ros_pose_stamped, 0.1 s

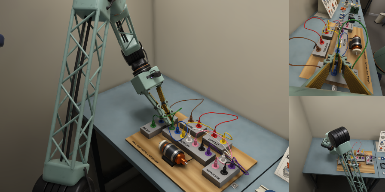R 217 -582 87, -65 -6 -76, -8 100 0, 11. Camera -551 133 897, 67 -51 -55, -62 -78 -4
pose: {position: {x: 0.2169, y: -0.5820, z: 0.0865}, orientation: {x: 0.039, y: -0.936, z: 0.015, w: 0.350}}
gripper: {position: 0.0114}

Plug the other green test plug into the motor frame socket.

pose: {position: {x: 0.2170, y: -0.5817, z: 0.0841}, orientation: {x: 0.040, y: -0.937, z: 0.016, w: 0.346}}
gripper: {position: 0.0000}
